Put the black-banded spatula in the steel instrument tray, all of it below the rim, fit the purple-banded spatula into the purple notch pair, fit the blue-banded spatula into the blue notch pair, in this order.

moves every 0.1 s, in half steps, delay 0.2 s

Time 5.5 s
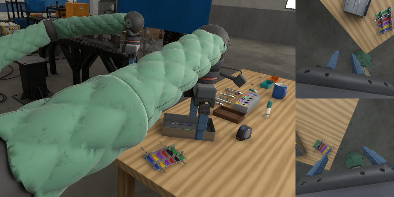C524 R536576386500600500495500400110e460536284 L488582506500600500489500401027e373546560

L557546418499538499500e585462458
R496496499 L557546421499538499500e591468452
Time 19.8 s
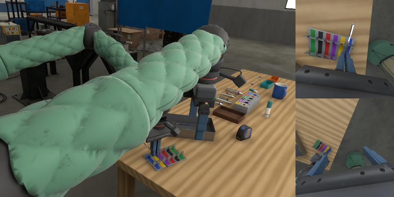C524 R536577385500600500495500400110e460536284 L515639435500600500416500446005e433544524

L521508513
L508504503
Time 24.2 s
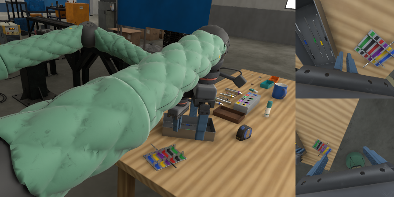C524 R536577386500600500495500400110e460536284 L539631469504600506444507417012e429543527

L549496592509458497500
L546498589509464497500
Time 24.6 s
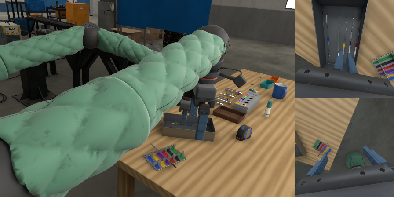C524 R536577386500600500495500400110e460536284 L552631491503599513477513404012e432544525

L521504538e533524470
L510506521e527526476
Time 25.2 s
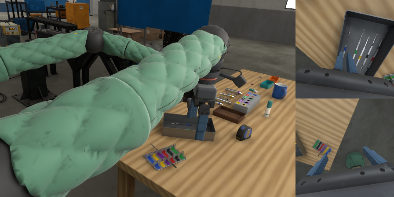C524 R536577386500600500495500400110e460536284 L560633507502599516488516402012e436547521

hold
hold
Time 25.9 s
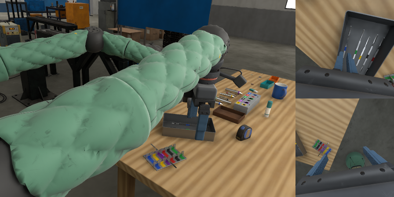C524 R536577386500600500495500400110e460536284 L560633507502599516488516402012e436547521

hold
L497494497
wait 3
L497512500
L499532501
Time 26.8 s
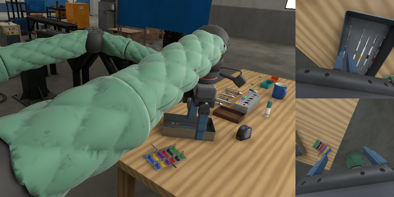C524 R536577386500600500495500400110e460536284 L560634507502599516488516402012e436547521

L499542504e526536478
L497522500499502499500e520524480
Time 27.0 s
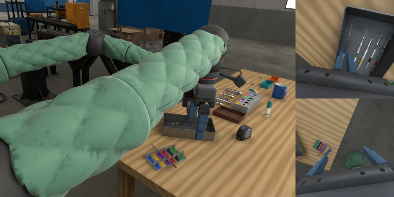C524 R536577386500600500495500400110e460536284 L560641507502599516488516402012e437550521

L497508497492502500500e520528483
L496502496483500503500e518532485
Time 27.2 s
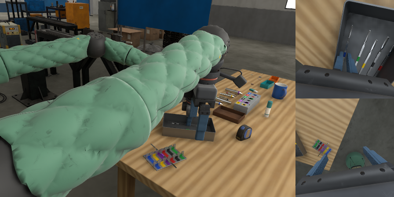C524 R537577386500600500495500400110e460536284 L560645508502599516488516402012e438553521

L494500494479500501500
L497500491480500500500
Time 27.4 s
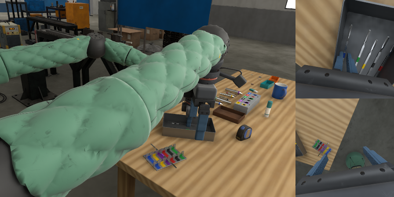C524 R536576386500600500495500400110e460536284 L560646508501599512487512401012e438554521

L497498494487500501500
L497498494
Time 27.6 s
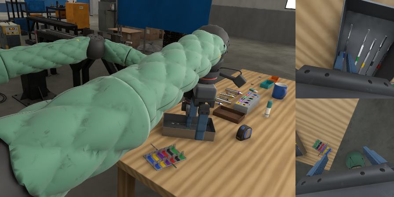C524 R536577386500600500495500400110e460536284 L560647507501600504487504401012e437555522

hold
hold
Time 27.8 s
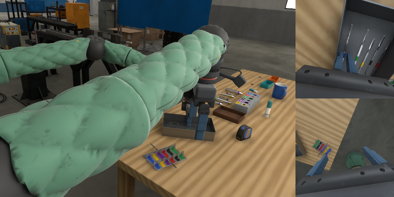C524 R536577386500600500495500400110e460536284 L560647507500600500488500401012e437557523

L497496497500500500488
hold
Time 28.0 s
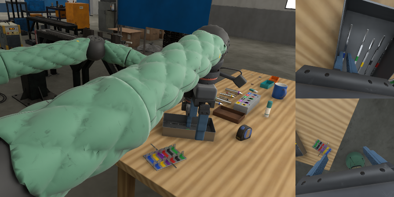C524 R536577386500600500495500400110e460536284 L560647507500600500487500401012e437557523

hold
hold
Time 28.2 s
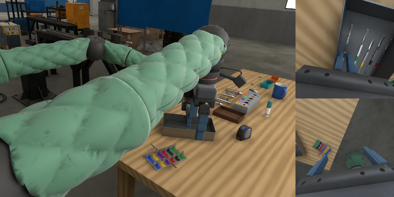C524 R536577386500600500495500400110e460536284 L560647507500600500487500401005e437557523

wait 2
L497484497
L497470497
L497446497
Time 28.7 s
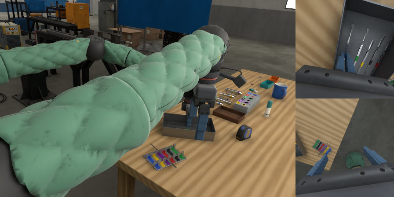C524 R536577386500600500495500400110e460536284 L560647507500600500488500401005e437557523

L497434497
L494434494e516486482
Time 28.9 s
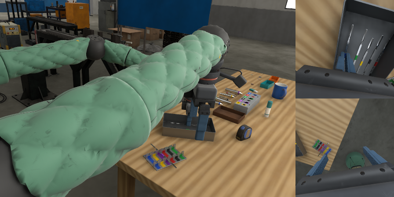C524 R537577386500600500495500400110e460536284 L560645507500600500487500401005e436556523

L490448487
L475462463501504501500
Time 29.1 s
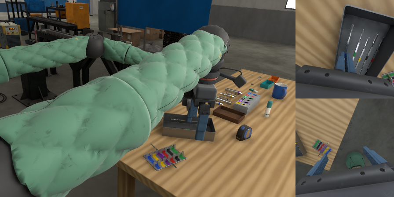C524 R536577386500600500495500400110e460536284 L560638506500600500487500401005e435554524

L459476439501510501500
L447488420500520500500e496496504
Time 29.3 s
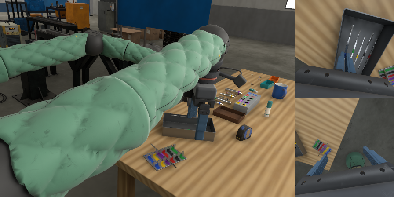C524 R536577386500600500495500400110e460536284 L559633505500600500488500401005e435551524

L441492409500530500500e494492503
L437494402499538501500e497494500
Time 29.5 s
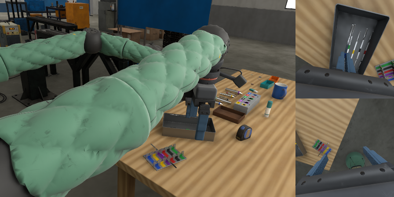C524 R536577386500600500495500400110e460536284 L556631499500600501484501401005e432549526

L437496402499540501500e503500497
L437498405499540501500e506500494
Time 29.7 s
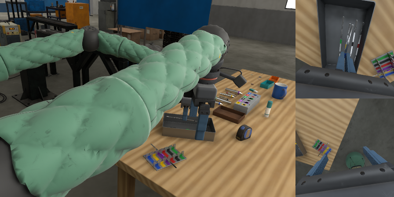C524 R536577386500600500495500400110e460536284 L550630490500600501474501403005e430547528

L437498402500540500500
L438496403500540500500
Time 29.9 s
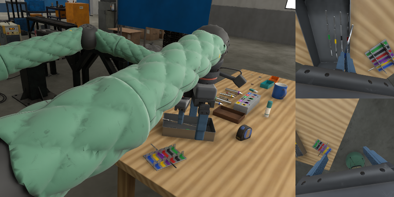C524 R536577386500600500495500400110e460536284 L545630483500600500464500407005e428546529

L436498401499540501500e518504485
L437498402499540501500e521502482
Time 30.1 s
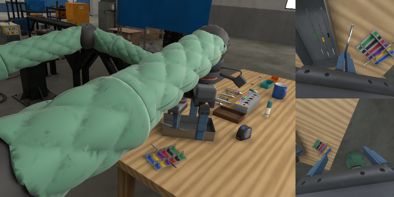C524 R536577386500600500495500400110e460536284 L539630473500600500451500413005e427545530

L437502402500540500500e523498478
L438508406500536500500e528506475
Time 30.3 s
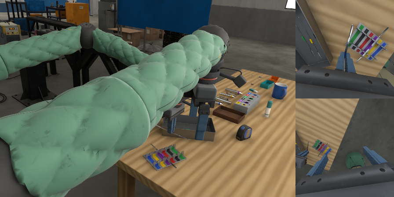C524 R536577386500600500495500400110e460536284 L531630461500600500436501423005e427544530

L443516411499530501500e530508473
L451524425499520501500
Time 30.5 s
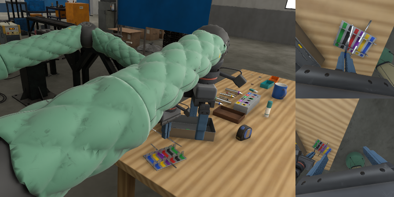C524 R536577386500600500495500400110e460536284 L526631453500600500428500431005e428543528

L461532443500510500500
L478526466500504500500
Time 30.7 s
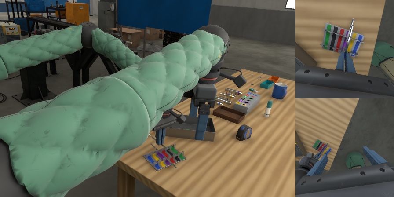C524 R536576386500600500495500400110e460536284 L518633441500600500418500442005e430543527

L489520483
L496510496
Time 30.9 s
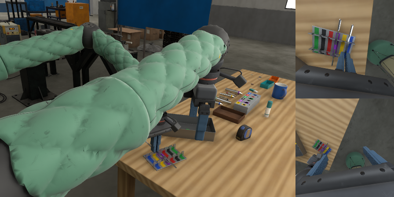C524 R536577386500600500495500400110e460536285 L514636435500600500416500446005e432544525

hold
L499496499
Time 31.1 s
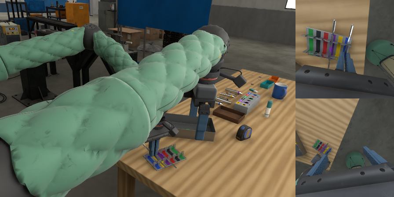C524 R536577386500600500495500400110e460536285 L513639433500600500416500446005e433545524

hold
hold
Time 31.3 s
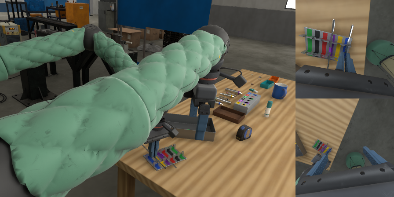C524 R536577386500600500495500400110e460536285 L513640433500600500416500446005e433545524

hold
hold
L497498500
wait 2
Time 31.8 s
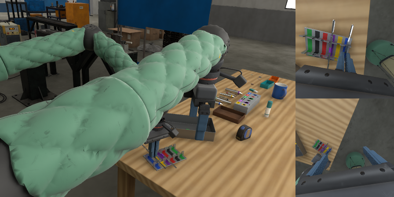C524 R536577385500600500495500400110e460536284 L513640433500600500416500446005e433545524

hold
hold
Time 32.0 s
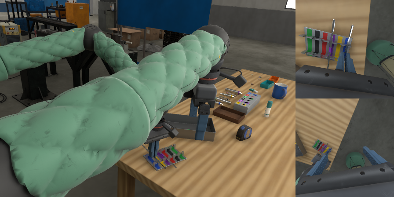C524 R536577386500600500495500400110e460536285 L513640434500600500416500446005e433545524

hold
L499496499
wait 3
L499498499
L499502499
L499504499
L499504499
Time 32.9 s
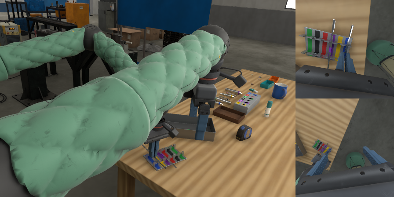C524 R536577386500600500495500400110e460536285 L513640434500600500416500446005e433545524

L499504499
L499506499
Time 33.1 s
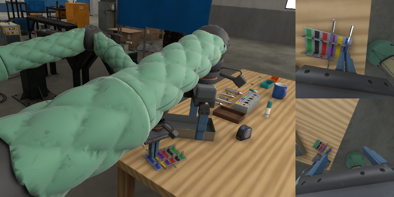C524 R536577386500600500495500400110e460536285 L513641434500600500416500446005e433546524

L499508499
L499508499
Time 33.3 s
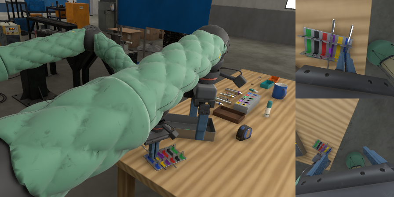C524 R536577386500600500495500400110e460536285 L513641434500600500416500446005e433546524

L497506497e514504486
Le513504487
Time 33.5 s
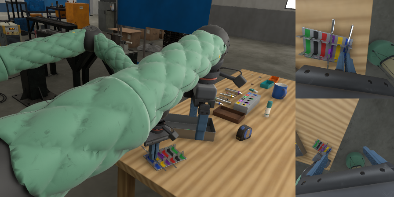C524 R536577386500600500495500400110e460536285 L513643434500600500416500446005e433547524

hold
hold
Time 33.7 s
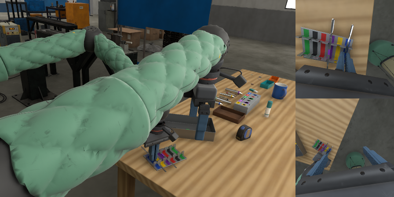C524 R536577386500600500495500400110e460536285 L514643434500600500416500446005e434547524

hold
L499496499
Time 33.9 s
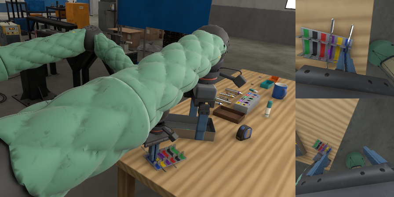C524 R536577386500600500495500400110e460536285 L513643433500600500416500446005e434546524

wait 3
L497496497500500500511
hold
hold
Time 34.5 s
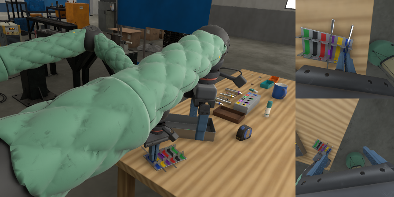C524 R536577386500600500495500400110e460536285 L514643434500600500416500446005e434546524

hold
hold
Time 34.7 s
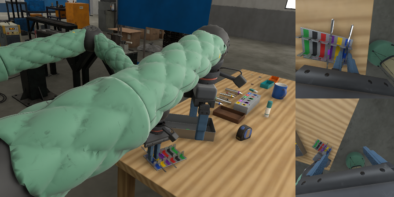C524 R536577386500600500495500400110e460536285 L513643433500600500416500446015e434547524

L497490500
L497480500
L497460500
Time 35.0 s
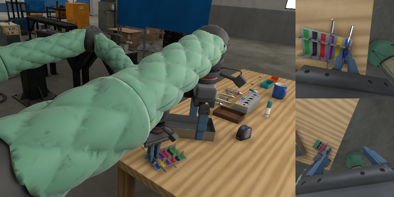C524 R536577386500600500495500400110e460536285 L513643433500600500416500446016e434547524

L497438497
L497420497e500472492
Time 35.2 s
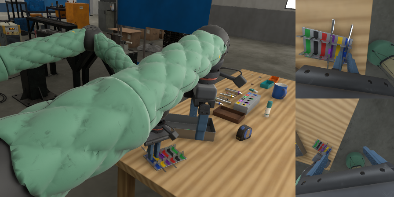C524 R536577386500600500495500400110e460536285 L513642434500600500416500446016e433546524

L497414497
L499416499
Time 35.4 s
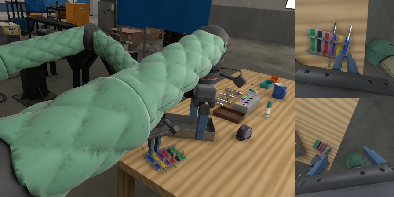C524 R536577386500600500495500400110e460536285 L513634434500600500416500446016e432544525

L497430500
L499450499
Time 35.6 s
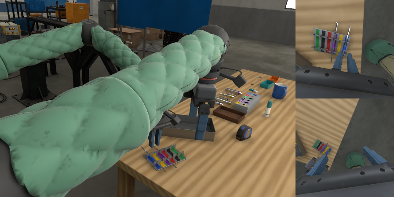C524 R536577386500600500495500400110e460536284 L513625433500600500416500446016e431540525

L497468497
L497482497
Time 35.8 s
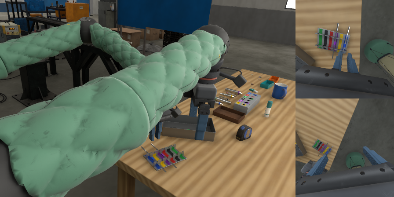C524 R536577386500600500495500400110e460536285 L513619434500600500416500446016e429538526

hold
hold
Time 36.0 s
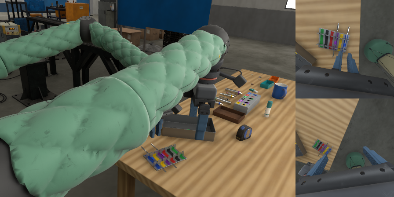C524 R536577386500600500495500400110e460536285 L513617434500600500416500446016e429537526

hold
hold
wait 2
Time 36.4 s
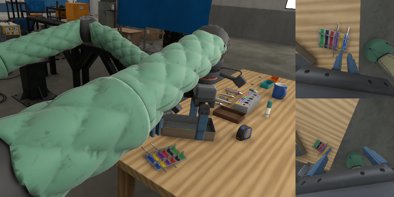C524 R536577386500600500495500400110e460536285 L513616434500600500416500446016e429537526

hold
L499496496
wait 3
